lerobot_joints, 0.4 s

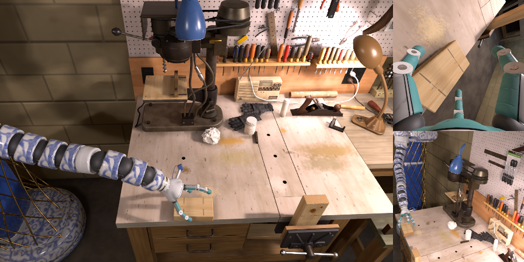R joints 35 17 -14 9 -4 -14 43, 1043 -393 78, 77 -3 -64, 28 -88 38, 136, tips 0 -77 147, 65 38 147, -66 38 147. Torso joints 721. Camera 997 -1013 1027, 5 73 -68, 100 -5 2
{"j1.pos": 35.3, "j2.pos": 17.0, "j3.pos": -13.6, "j4.pos": 9.5, "j5.pos": -3.8, "j6.pos": -14.4, "j7.pos": 43.0, "grip.pos": 96, "thumb_x.pos": 0.0, "thumb_y.pos": -76.5, "thumb_z.pos": 146.8, "index_x.pos": 65.5, "index_y.pos": 37.9, "index_z.pos": 146.8, "middle_x.pos": -65.5, "middle_y.pos": 37.9, "middle_z.pos": 146.8, "t1.pos": 721.4}

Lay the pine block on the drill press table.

{"j1.pos": 35.1, "j2.pos": 18.6, "j3.pos": -12.8, "j4.pos": 6.1, "j5.pos": -1.5, "j6.pos": -11.2, "j7.pos": 43.7, "grip.pos": 96, "thumb_x.pos": 0.0, "thumb_y.pos": -76.2, "thumb_z.pos": 147.0, "index_x.pos": 65.4, "index_y.pos": 37.5, "index_z.pos": 147.0, "middle_x.pos": -65.4, "middle_y.pos": 37.6, "middle_z.pos": 147.0, "t1.pos": 720.8}
